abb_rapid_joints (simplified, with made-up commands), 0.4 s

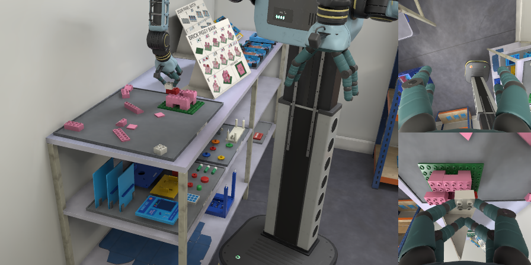R joints -20 117 -55 117 89 -41 94, 79 -520 126, -48 -12 -87, 23 -97 1, 25, tips 18 -20 130, 19 21 131, -19 5 126, -19 -5 126. L joints 106 48 -94 91 -79 98 -47, 505 237 410, 0 0 -100, 0 -100 0, 112, tips 19 66 131, 19 -66 131, -19 -66 131, -19 66 131. Torso joints 838. Base. Camera 1358 522 728, -73 -51 -45, -58 81 2
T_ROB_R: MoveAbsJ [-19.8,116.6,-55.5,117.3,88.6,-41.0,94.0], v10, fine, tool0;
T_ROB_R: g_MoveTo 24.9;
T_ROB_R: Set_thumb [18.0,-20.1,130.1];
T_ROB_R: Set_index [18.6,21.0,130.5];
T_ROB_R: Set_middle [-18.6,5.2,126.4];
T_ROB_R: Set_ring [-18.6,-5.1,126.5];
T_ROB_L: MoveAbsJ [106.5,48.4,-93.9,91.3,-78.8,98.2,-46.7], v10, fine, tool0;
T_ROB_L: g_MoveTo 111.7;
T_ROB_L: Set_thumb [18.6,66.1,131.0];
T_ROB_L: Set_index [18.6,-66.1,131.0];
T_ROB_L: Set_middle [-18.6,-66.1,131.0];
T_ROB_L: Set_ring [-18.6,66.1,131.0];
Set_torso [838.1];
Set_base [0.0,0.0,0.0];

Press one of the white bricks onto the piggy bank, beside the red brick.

T_ROB_R: MoveAbsJ [-20.5,115.0,-56.1,116.0,87.8,-40.6,94.3], v30, fine, tool0;
T_ROB_R: g_MoveTo 10.1;
T_ROB_R: Set_thumb [18.1,2.2,120.9];
T_ROB_R: Set_index [18.6,-13.3,113.0];
T_ROB_R: Set_middle [-18.6,-13.8,115.0];
T_ROB_R: Set_ring [-18.6,13.9,115.0];
Set_base [-0.1,-0.2,0.0];
